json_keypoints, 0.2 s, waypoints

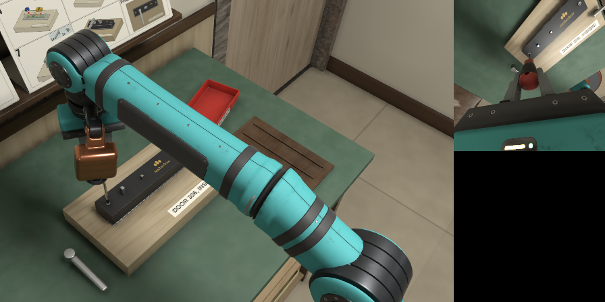R 816 117 266, 0 0 -100, -47 -88 0, 31. Base. Camera 250 427 992, 41 -52 -75, -72 -69 8
{"arm": {"points": [816.4, 117.3, 386.0, 828.0, 140.0, 266.0, 804.1, 94.7, 266.0]}, "base": [0.0, 0.0, 0.000]}

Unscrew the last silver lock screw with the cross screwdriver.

{"arm": {"points": [812.9, 98.5, 411.4, 822.7, 117.2, 291.5, 799.8, 82.5, 291.4]}, "base": [0.1, 0.0, 0.000]}
